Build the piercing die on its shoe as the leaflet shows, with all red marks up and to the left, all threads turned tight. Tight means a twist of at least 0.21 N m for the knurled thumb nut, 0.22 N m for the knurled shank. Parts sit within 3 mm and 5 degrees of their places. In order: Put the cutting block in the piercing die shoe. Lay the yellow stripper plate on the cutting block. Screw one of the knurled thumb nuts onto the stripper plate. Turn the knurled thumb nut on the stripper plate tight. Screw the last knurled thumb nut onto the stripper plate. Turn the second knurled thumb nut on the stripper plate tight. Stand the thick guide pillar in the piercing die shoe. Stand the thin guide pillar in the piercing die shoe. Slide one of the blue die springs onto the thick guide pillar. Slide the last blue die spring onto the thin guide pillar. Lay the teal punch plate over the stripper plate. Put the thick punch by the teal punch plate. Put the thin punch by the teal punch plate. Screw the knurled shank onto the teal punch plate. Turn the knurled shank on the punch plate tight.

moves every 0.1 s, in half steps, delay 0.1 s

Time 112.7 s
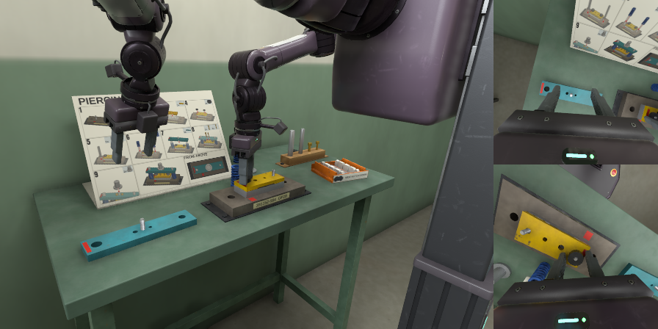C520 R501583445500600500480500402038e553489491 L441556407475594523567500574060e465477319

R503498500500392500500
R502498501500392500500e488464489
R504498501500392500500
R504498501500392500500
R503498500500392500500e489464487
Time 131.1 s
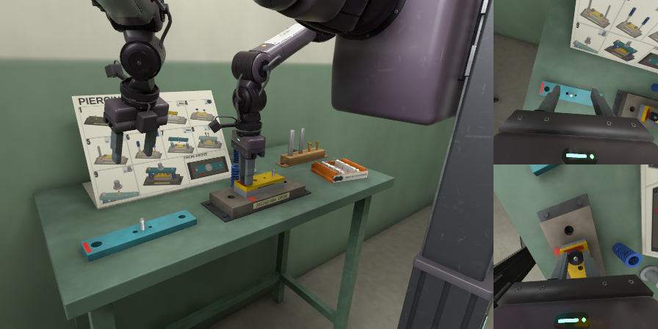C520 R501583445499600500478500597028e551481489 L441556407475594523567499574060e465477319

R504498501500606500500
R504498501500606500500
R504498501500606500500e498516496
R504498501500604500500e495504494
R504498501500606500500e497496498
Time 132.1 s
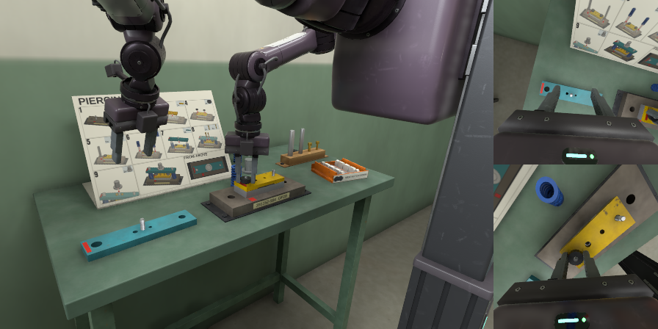C520 R501583445500600500599500487028e553487490 L441556407475594523567500574060e465476319

R504498501500572500500e500502500
R504498501500566500500e493494495
R504498501500564500500
R504498501500564500500e496506495
R503498500500566500500e495490497
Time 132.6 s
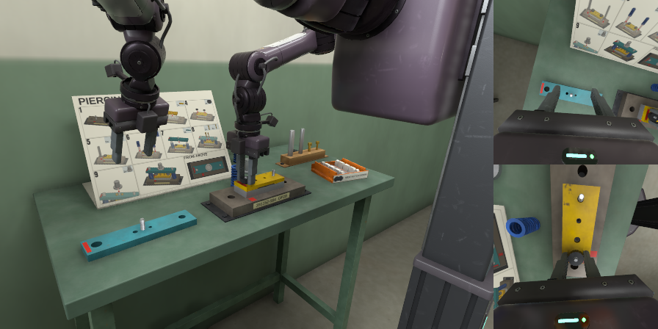C520 R501583445500600500569500428029e553488490 L441556407475594524567499574060e465477319

R501498498500564500500
R501498498502558501510
R501498498500538500500
hold
R503498500499504502500
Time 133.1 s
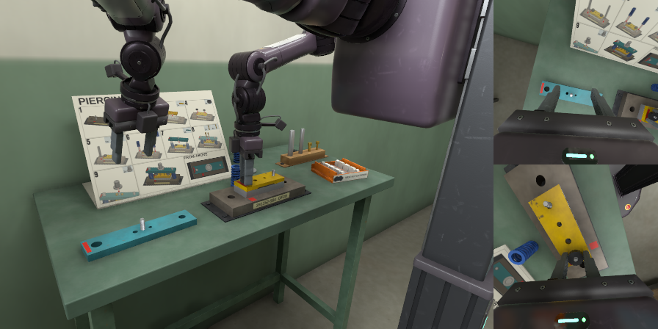C520 R501583445501600500530500404028e553489490 L441556407475594523567499574060e465478319

hold
hold
hold
hold
R504482501e492474494
R505462503500496500511e496444499
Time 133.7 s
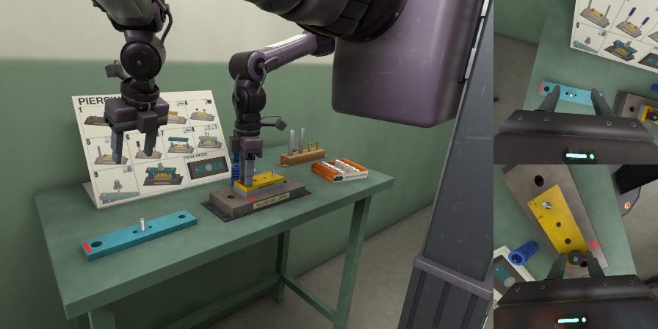C520 R501582445500600500528500404038e553486491 L441556407475594523567499574060e465477319

R505456523502484501500e501432506 Le498492506
R508462547500472500500e516440516
R508472575500468500500e532458530
R509484597500466500500e538468532
R512492607500466500500
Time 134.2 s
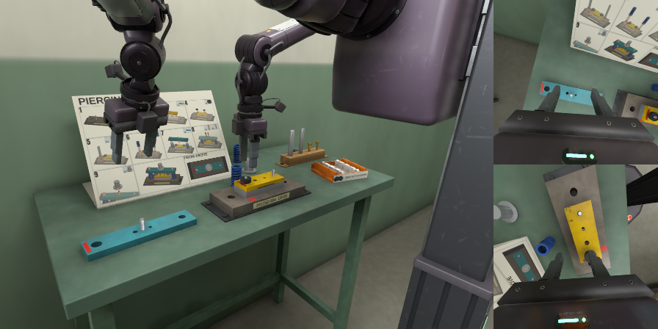C520 R502574458500600501548500412049e557474495 L441556407475594523567499574060e465476319

R512492607500466500500e545490534
R516492605500464500500
R522496604500464500500
R528498603500466500500
R533500602500466500500
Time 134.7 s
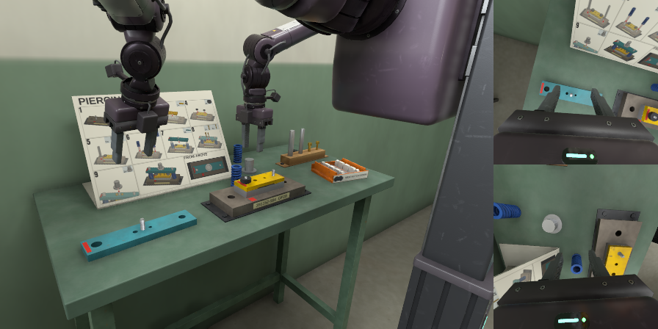C520 R506572487500600500575500433049e569469504 L441556407475594523567499574060e465476319

R539504601500464500500
R543506599500464500500
R544504597502466501500
R542504596502466501500e536510515
R544506597500466500500e531524515
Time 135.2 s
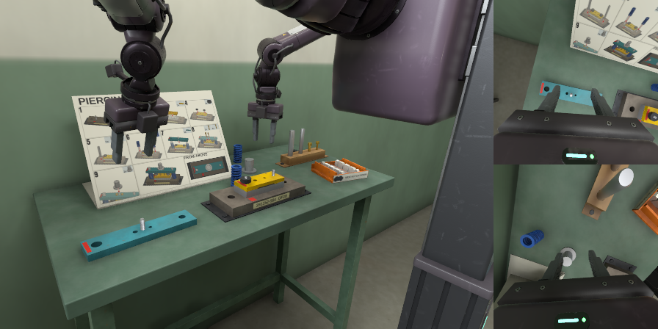C520 R518574518500600500594500465049e583468510 L441556407475594523567499574060e466477319

R545508598500466500500e528524512
R547506597502464501500e520528509
R552508593500464500500e519528508
R558514588500464500500e517526507
R565516581502464501500e520522507
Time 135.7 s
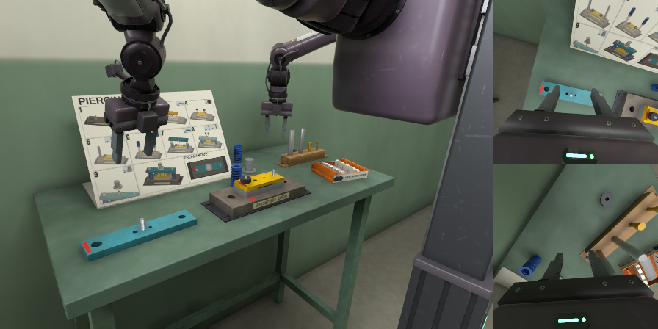C520 R529576542500600499600500494049e590473513 L441556407475594523567500574060e466476319

R574520575502464501500e523522506 Le494500508
R577524567502466501500e523524506
R569528554501466498500e515532503 Le494504505
R556530542501468498500e503532500
R534532524500474500500e494528498
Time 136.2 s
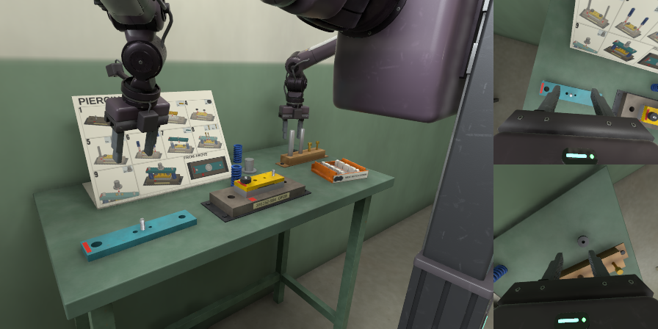C520 R548583561500600500596500528049e597479514 L441556408475594523567500574060e465476319

R511522508502480501500e490520500
R504514498
hold
R501498498500500500500
hold
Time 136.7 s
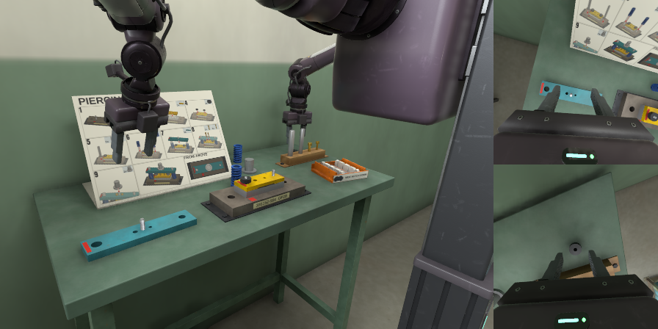C520 R551588563500600500592500539049e598483514 L441556408475594523567500574060e466477319

hold
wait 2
R501498496
hold
R502498497
hold
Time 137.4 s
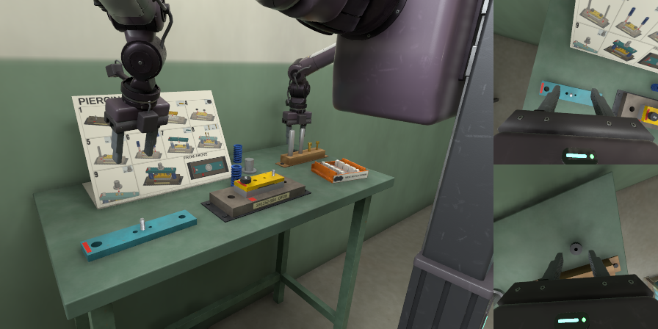C520 R551588563500600500592500539049e597483514 L441556408475594523567500574060e466477319

hold
R501512498500500500494
R503526500
R504534498
R501532498
R501530498
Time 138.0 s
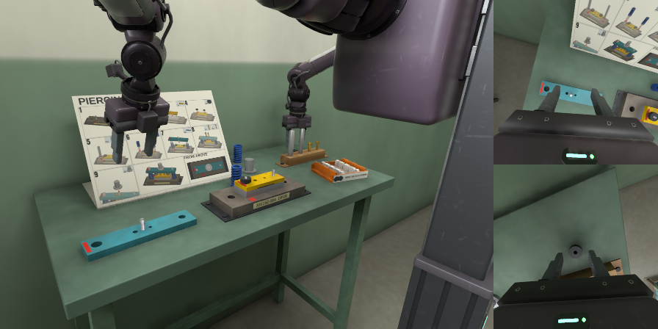C520 R551593563500600500592500539049e595487514 L441556408475594523567500574060e466477319

R502524497502500501500
R502512497
hold
hold
R501498498500500500460
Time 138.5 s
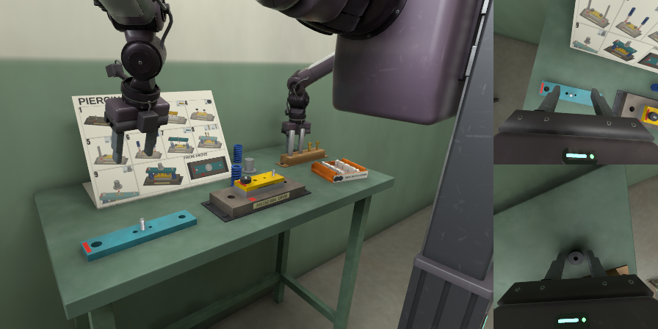C520 R551598563500600500592500539043e594490513 L441556408475594523567500574060e466477319

R501498498500500500460
R502498497500500500460
hold
hold
R504498498500500500469
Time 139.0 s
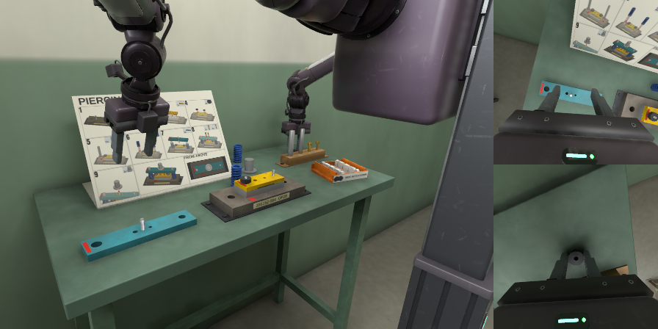C520 R551598563500600500592500539029e594490513 L441556408475594523567500574060e466477319

hold
hold
R501498498
hold
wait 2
R502482497499498502500
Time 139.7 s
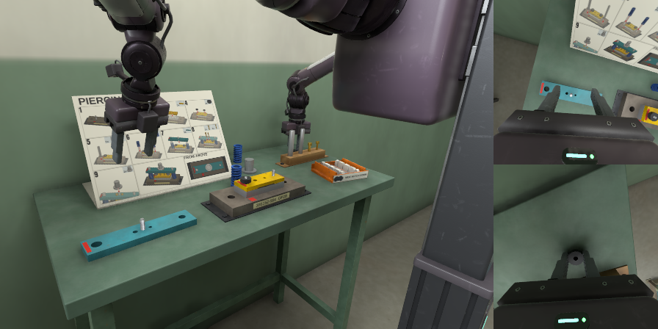C520 R551598563500600500592500539028e593490513 L441556408475594523567500574060e466477319

R501464496499492502500
R486448485500482500500
R469438471500472500500
R454436455500468500500
R444440443500466500500
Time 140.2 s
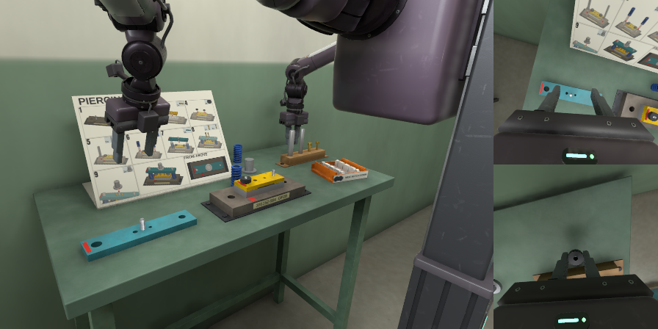C520 R546586559499600500585500553028e596483514 L441556408475594523567500574060e466477319

R443448435500464500500
R450456428500464500500
R457468418500466500500
R466478410498466499500
R471488403498464499500e482482494
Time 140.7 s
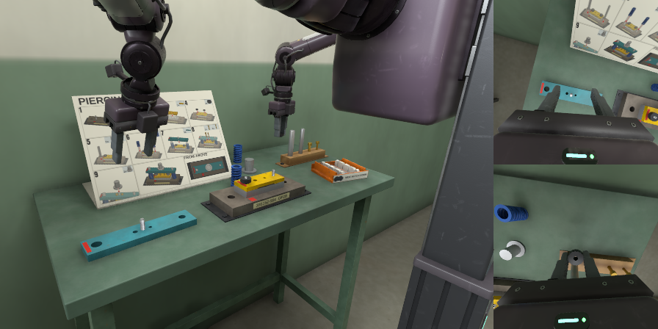C520 R532575539500600501562500578028e595474514 L441556408475594523567500574060e466477319

R472490402500464500500e482482494
R475492401499466502500e477488494
R475490401499466502500
R477492401500466500500
R480492400498464499500
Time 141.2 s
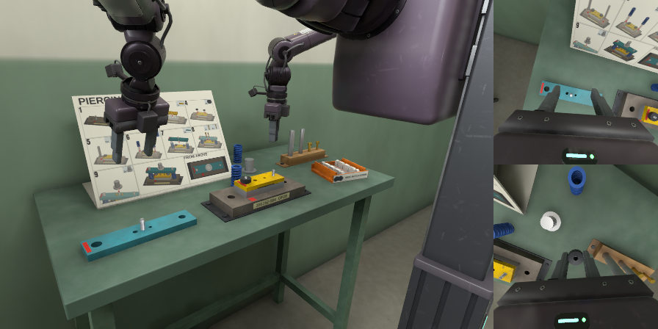C520 R523572509500600501529500596028e589469512 L441556407475594523567500574060e466477319

R484494398498464499500
R490496397500466500500
R498496396499466502500
R502498396499464502500
R506498399500464500500
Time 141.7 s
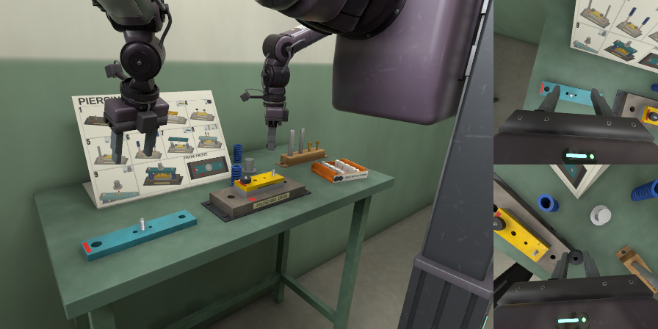C520 R520571483500600500498500600028e582468510 L441556407475594523567499574060e465477319

R506500401500466500500
R507508414498468499500e453500476
R506516436498470499500
R504520463499474502500
R505522486499474502500
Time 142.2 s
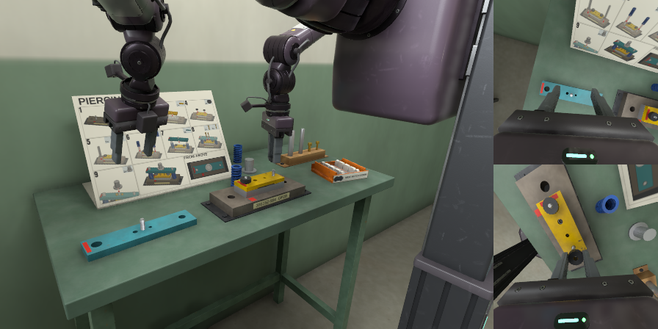C520 R521574461500600500467500595028e570468504 L441556407475594523567499574060e465476319

R504512498500450500500
R503502500500424500500
R503498500500412500500
R503498500499408502500
R502498501500408500500e489470485
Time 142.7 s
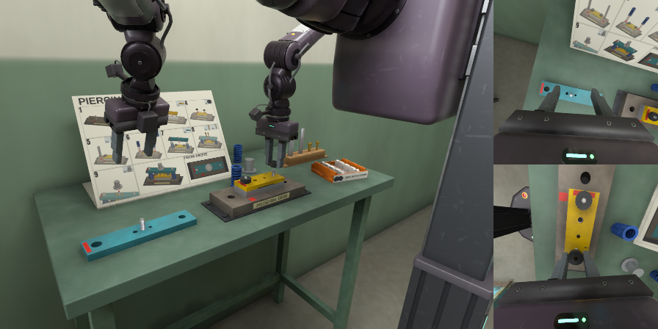C520 R521576460500600500413500550028e567465501 L441556407475594523567499574060e465476319

R504498501500408500500
R503498500500408500500
R503498500498414499500
R503498502500448500500
R503498500
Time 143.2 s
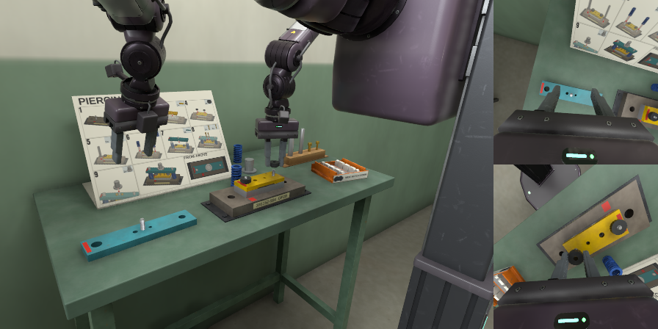C520 R521576460501600500402500478028e564459498 L441556407475594523567499574060e465477319

R503500500500498500500
hold
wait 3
R504498501
R506498502
hold
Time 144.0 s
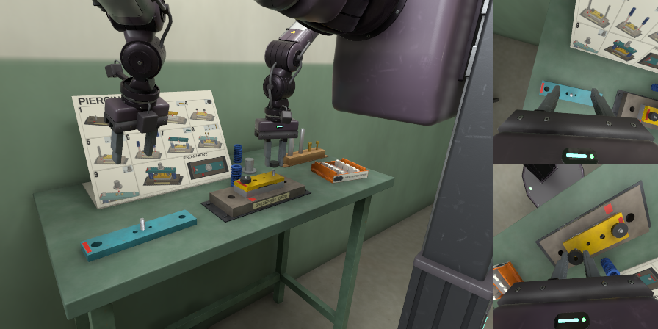C520 R521576460501600500403500476028e564458497 L441556407475594523567499574060e465477319

hold
hold
R502504501
R502508501
R503510500
R503510500
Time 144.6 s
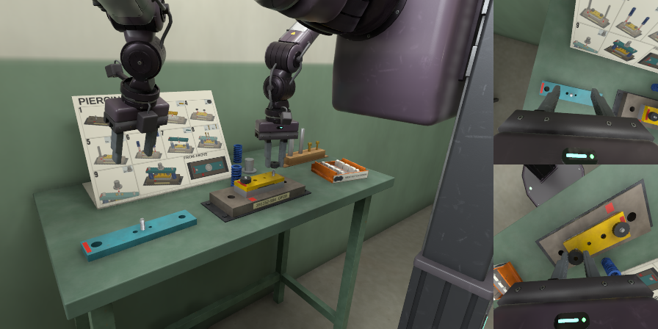C520 R521578460501600500403500476028e564459497 L441556407475594523567499574060e465477319

R503510500
R501508498
R501504498
hold
hold
